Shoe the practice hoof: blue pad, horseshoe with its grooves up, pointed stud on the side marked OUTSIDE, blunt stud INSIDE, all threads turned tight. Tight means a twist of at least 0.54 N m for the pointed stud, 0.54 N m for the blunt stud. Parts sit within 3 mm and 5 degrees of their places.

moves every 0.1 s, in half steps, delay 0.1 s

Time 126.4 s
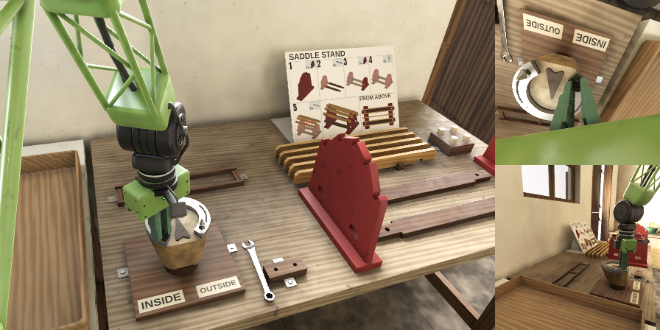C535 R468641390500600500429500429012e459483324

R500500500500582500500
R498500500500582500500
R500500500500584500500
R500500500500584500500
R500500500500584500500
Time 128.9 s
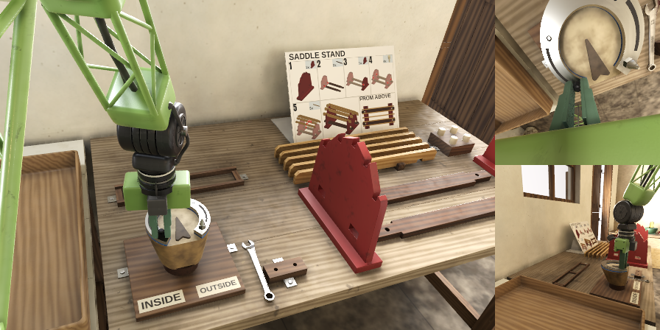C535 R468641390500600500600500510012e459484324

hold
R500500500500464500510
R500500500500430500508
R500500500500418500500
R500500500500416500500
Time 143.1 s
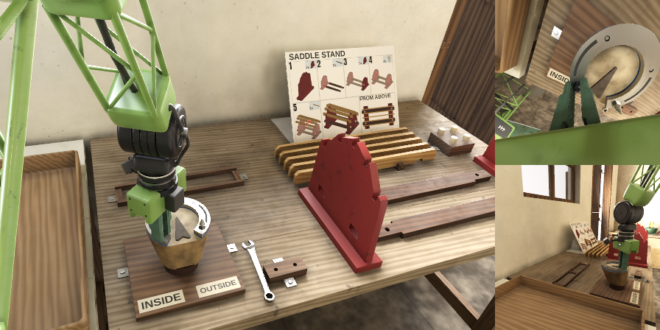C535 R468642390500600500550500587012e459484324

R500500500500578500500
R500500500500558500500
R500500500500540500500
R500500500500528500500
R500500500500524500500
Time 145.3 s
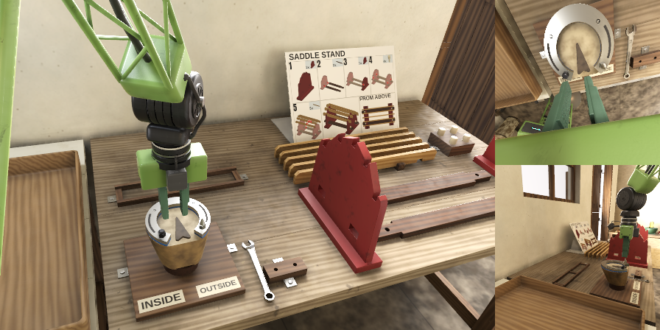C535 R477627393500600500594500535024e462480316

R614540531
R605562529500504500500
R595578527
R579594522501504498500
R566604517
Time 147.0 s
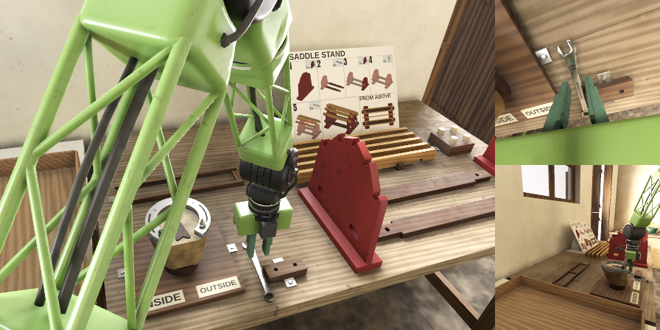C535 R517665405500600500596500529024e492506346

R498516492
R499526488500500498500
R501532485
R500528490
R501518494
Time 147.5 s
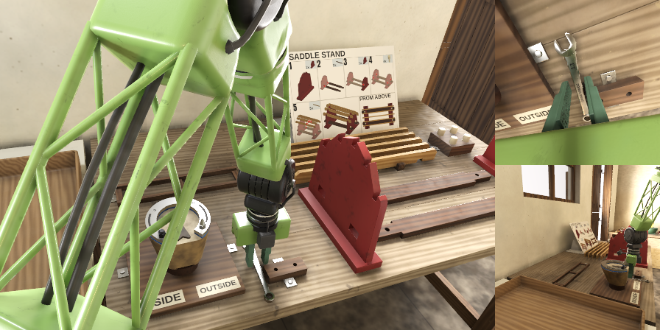C535 R517671402500600500596500529024e493508348

R500508498
hold
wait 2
R500500502500500500476
hold
R500500500
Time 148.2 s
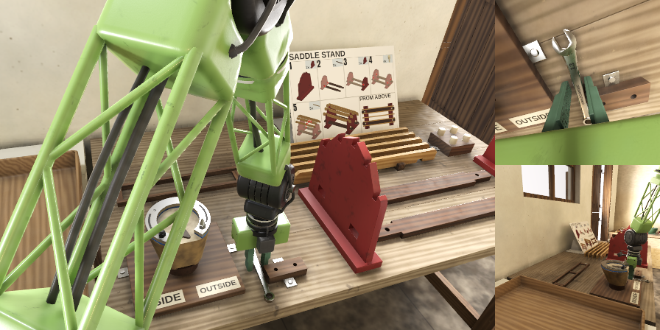C535 R517673402500600500596500529022e494509349

hold
hold
hold
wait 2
R500482500
R500458498500498500500
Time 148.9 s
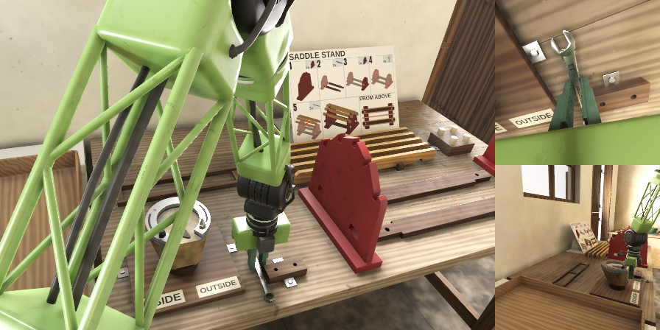C535 R517673402500600500596500529013e494509349

R494422491500484500500
R485398481500466500500
R471384464500452500500
R459390448498446500500
R451416442498448500500
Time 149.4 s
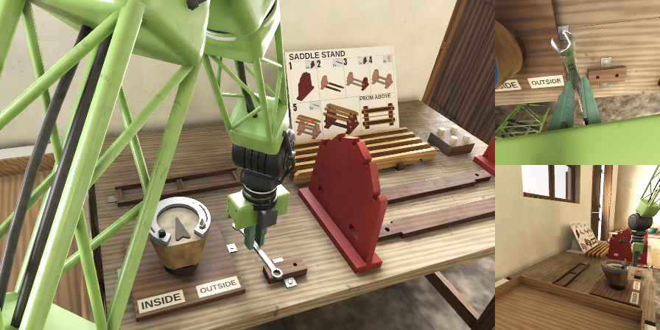C535 R513649396501600501584499554013e487495334

R454446443498458500500
R468482458498474500500
R482506475498486500500
R493512489
R497506497
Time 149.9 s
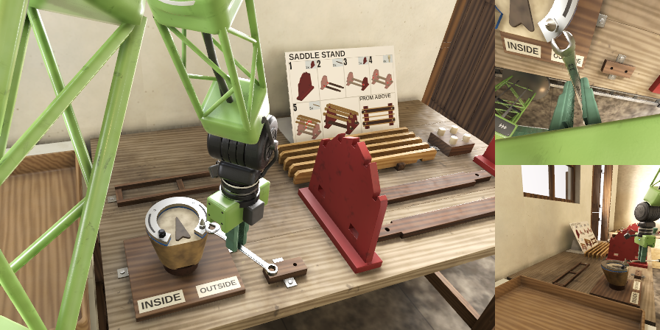C535 R504641385501600500566500575013e478485320

hold
hold
hold
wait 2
R498498500502500501500
R495498503
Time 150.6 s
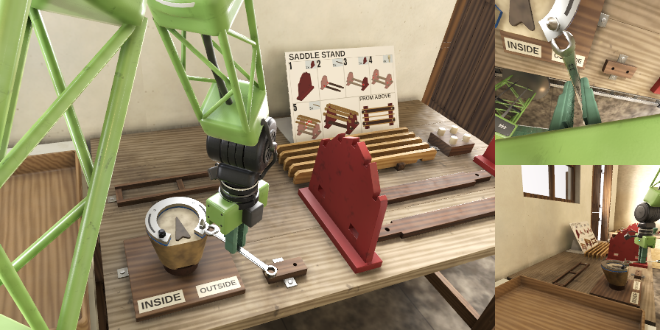C535 R504641385501600500566500575013e478485321

R493500504
R493500506
R495500503
R494500501
R494500501
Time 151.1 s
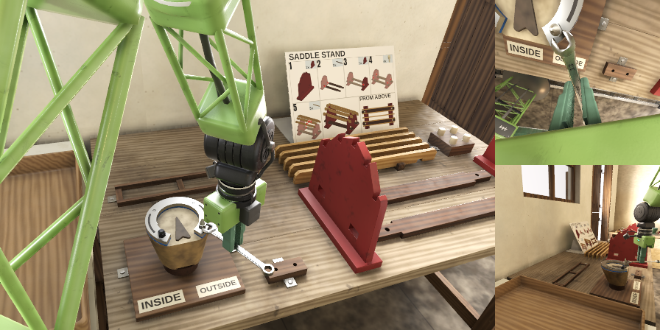C535 R502641386500600501567500575013e478485321

R495498503
R493498504
R493500504
R493500504
R493500504
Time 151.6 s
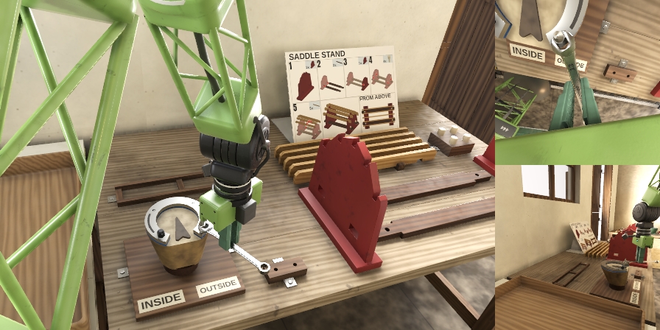C535 R501641386500600501566500575013e477485321

R493500504
hold
hold
hold
R497500497500506500500
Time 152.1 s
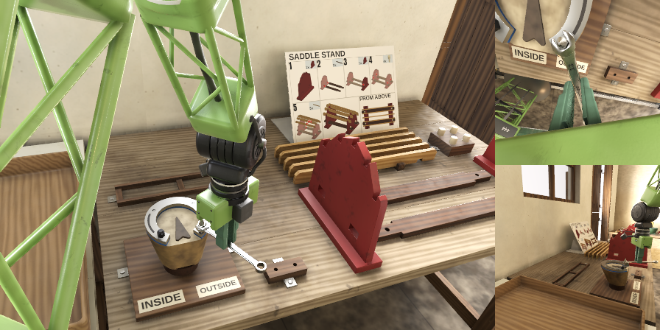C535 R499641387500600501566500575013e476485322

R495500495500514500500
R492498492500522500500
R489498490500526500500
R487500489500530502500
R487500489500530502500
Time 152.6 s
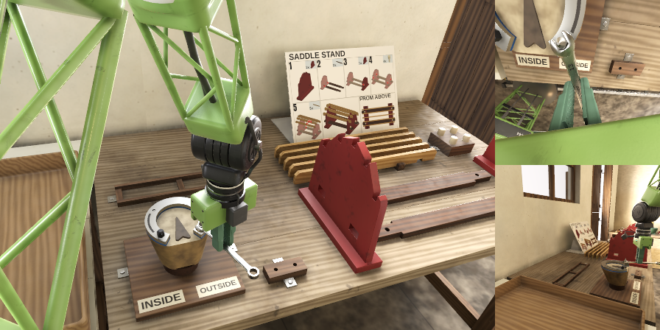C535 R498641385500600501578499563013e475484321

R488498491499526502500
R488498493498522500500
R490498494500518500500
R490500494500514502500
hold
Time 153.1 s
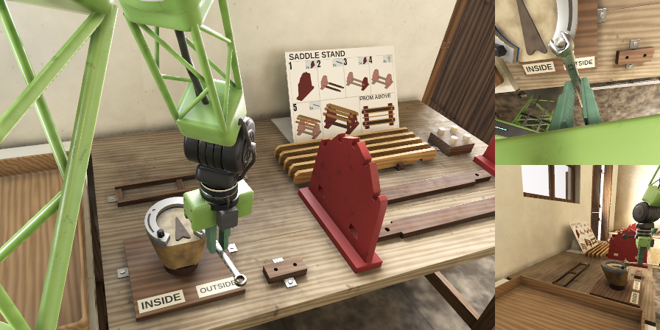C535 R495641384501600501588499547013e474483320

R495498497499504502500
R495498497498504500500
hold
hold
hold
R500500500500494502500
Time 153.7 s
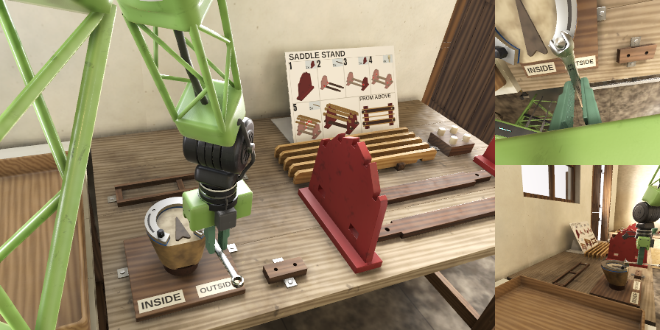C535 R495641383500600501589499545013e473483319

R502500501500488502500
R502498501
R502498501
R500498502500498500500
hold
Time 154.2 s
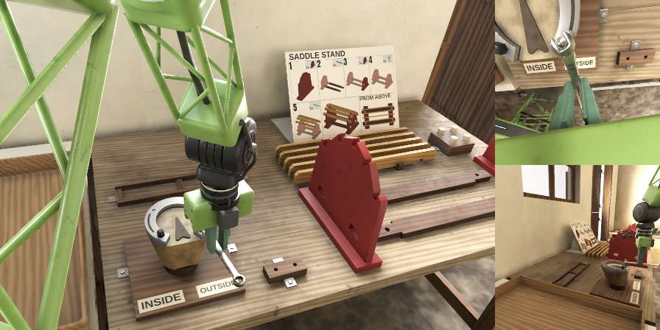C535 R495641384499600501587500549013e474483320

R502500500
R508500490
R516494482500498500500
R518470481500488500500
R509446488500474500500
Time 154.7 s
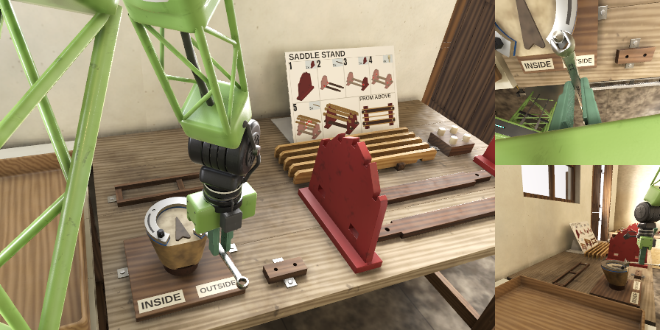C535 R497640382499600501587500550013e475483318

R483440506500444500500
R459456526500420498500
R452508532500416498500
R463552525500428500500
R479562515500454502500
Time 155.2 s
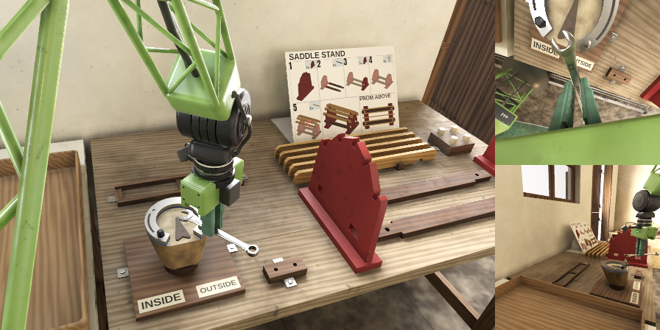C535 R492631384500600500549499587013e469479313

R491542506500478502500
R498518500500492500500
hold
hold
hold
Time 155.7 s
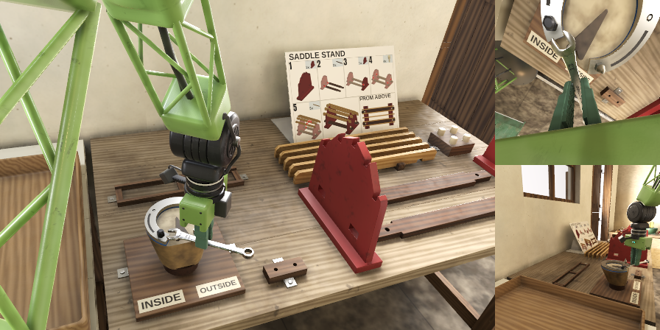C535 R489641387500600500528500596013e470484321

hold
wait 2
R498500499
R494502499
R492502500
R492500500
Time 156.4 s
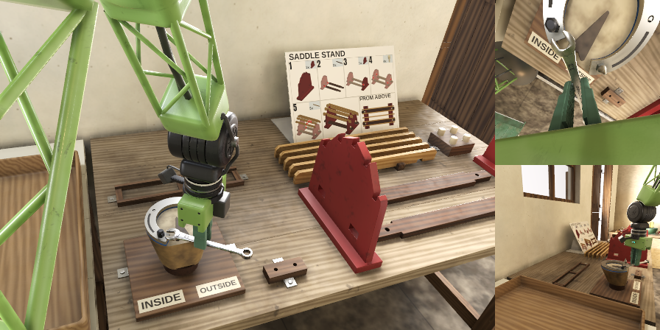C535 R488641386500600500528500596013e470484321

R492498500
hold
R494500501
R492500500
R492500500
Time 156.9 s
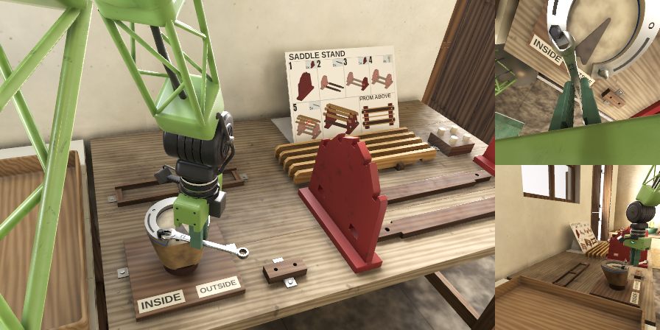C535 R486641386500600500528500596013e469483321

R494500499
R492500500500498500500
R490500500
R492498500
hold
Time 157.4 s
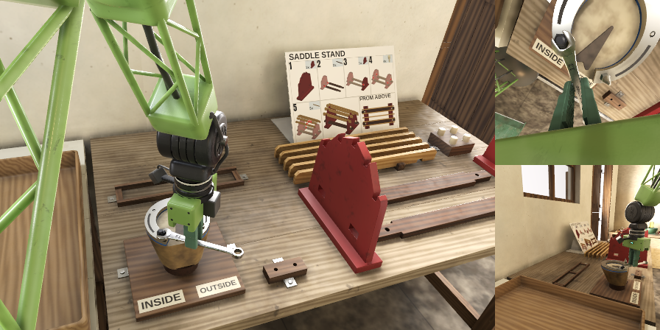C535 R484641387500600500528500596013e468483322

hold
hold
R499500496500506500500
R498500492500514500500
R495500489500520500500
R494500485500526500500
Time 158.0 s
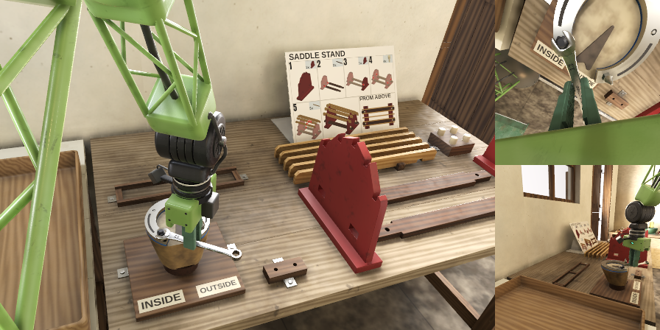C535 R484641386500600500532500595013e467483321

R494498483500530500500
R492498483498528500500
R492500483498526500500
R492500485498522500500
R493500487498518500500
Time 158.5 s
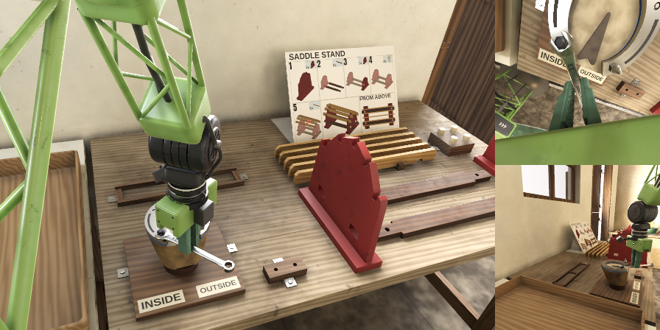C535 R482641383500600501554499584013e466482319

R493500489499514502500
hold
hold
hold
R500500498498494500500
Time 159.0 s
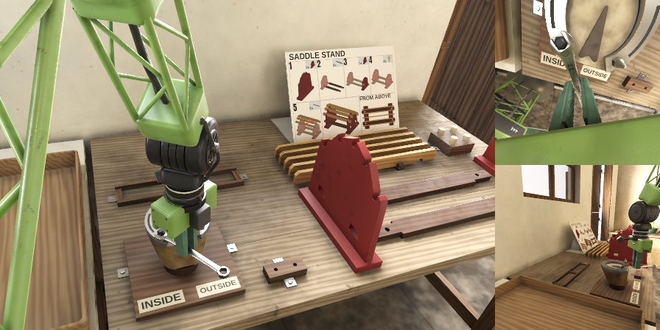C535 R481641381500600501561499579013e466481318

R502500501498488500500
hold
R500500500500496500500
hold
hold
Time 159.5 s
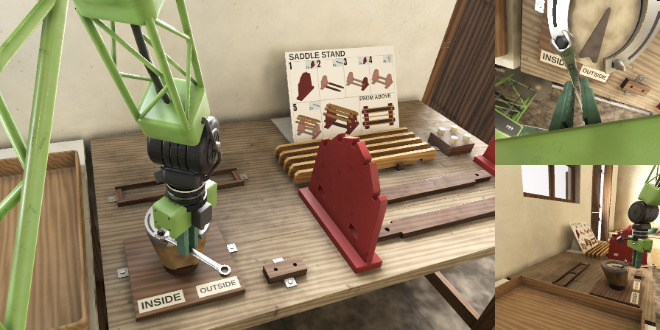C535 R482641382500600500557500582013e466482319

R511498495
R521494493
R527478494
R531458501500504500500
R553442523500518500500
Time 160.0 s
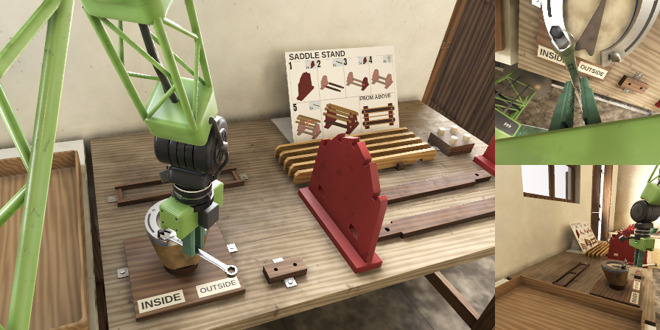C535 R485639381500600500556500583013e468481317

R574442544500530500500
R590478559500536500500
R591522563500536500500
R578568560500536498500
R560596545500538498500
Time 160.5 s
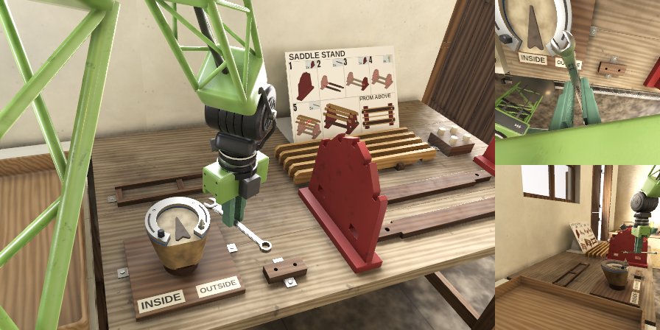C535 R504631392499600500575500566013e477483319

R540614532502538500500
R529622520502538500500
R517618512500534500500
R508608508500530498500
R503580503500518498500
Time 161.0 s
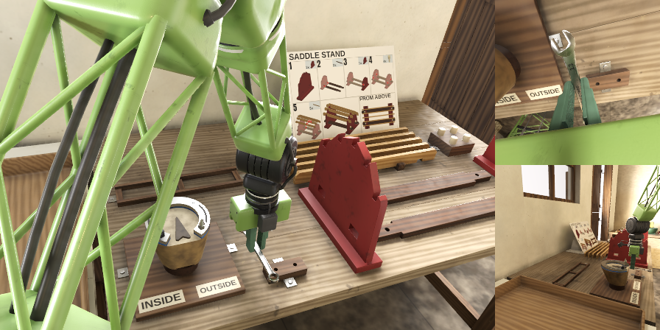C535 R515660401499600500593501537013e490501341

R500550500
R500522498502502500500
hold
hold
hold
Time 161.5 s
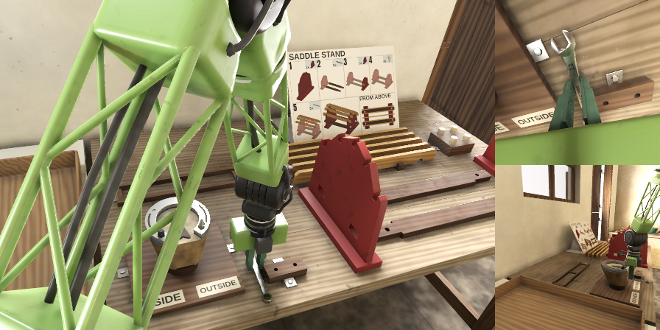C535 R516673401500600501596500528013e493508349

R498500500498500500511
hold
hold
hold
hold
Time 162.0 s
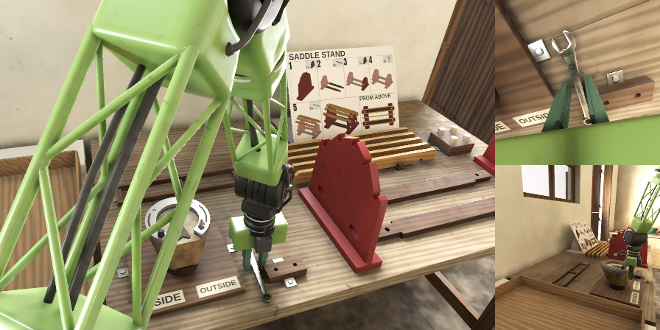C535 R515673401500600500596500528024e493509349

hold
R500486500
R500466500
R502434500
R502410500
R500396500
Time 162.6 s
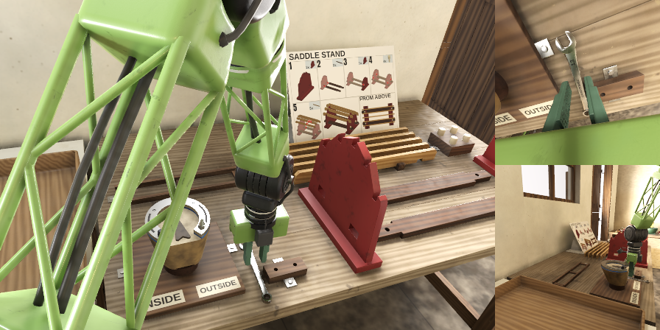C535 R515665401500600500596500528024e491504345

R498400500
R500426500
R500454500
R500480500
hold
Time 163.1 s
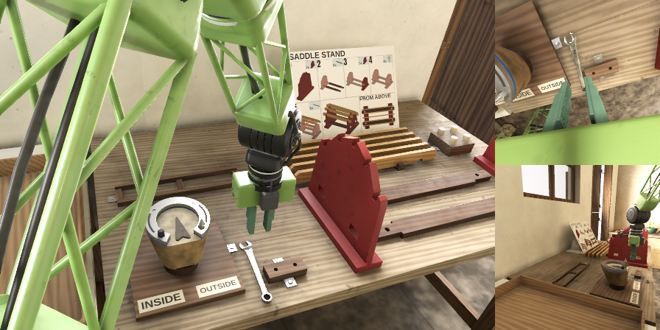C535 R516643401500600500596500528024e486493331

hold
hold
hold
hold
hold
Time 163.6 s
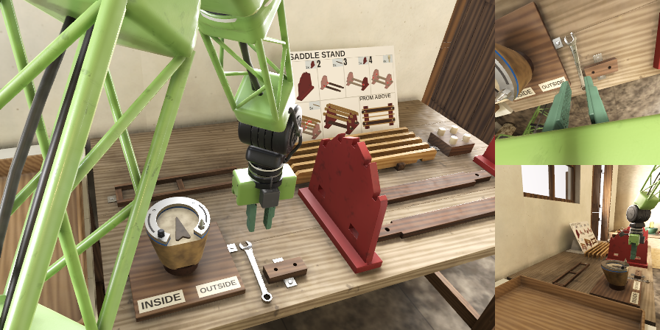C535 R515643401500600500596500528024e485493331

hold
hold
hold
hold
hold
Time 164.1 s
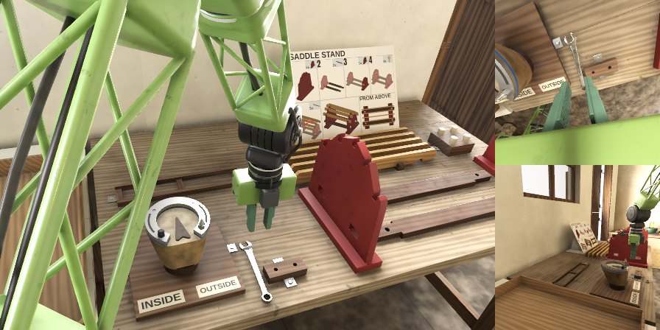C535 R515643401500600500596500528024e485493331

done
